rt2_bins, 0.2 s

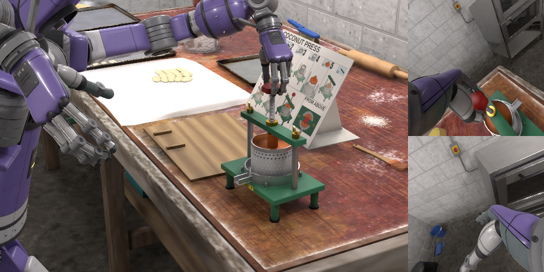R 302 -459 1324, 72 32 -61, 12 -93 -34, 96, tips 15 -12 123, 21 106 124, 4 106 125, -13 107 122. L 584 268 1111, 0 1 -100, -34 94 1, 44, tips 17 -17 124, 24 -75 125, 6 -76 125, -10 -41 57. Base. Camera 470 -1335 1678, -3 92 -40, 100 3 -3

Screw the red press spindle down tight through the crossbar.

0 128 128 128 128 128 128 0 128 128 128 128 128 128 128 128 128 128 128 128 128 128 128 128 128 69 178 126 130 129 128 127 128 128 127 129 128 127 127 128 128 128
